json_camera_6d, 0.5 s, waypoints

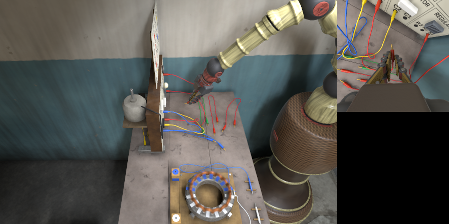R 132 -67 1237, -28 47 83, -40 -85 35, 10. Base. Camera 984, -3 -68 -73
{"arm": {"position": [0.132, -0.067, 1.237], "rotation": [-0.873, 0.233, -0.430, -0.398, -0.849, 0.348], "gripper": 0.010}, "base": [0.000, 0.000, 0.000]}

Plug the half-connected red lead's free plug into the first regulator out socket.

{"arm": {"position": [0.046, -0.080, 1.313], "rotation": [-0.988, -0.064, -0.140, 0.015, -0.946, 0.323], "gripper": 0.000}, "base": [0.000, 0.000, 0.000]}
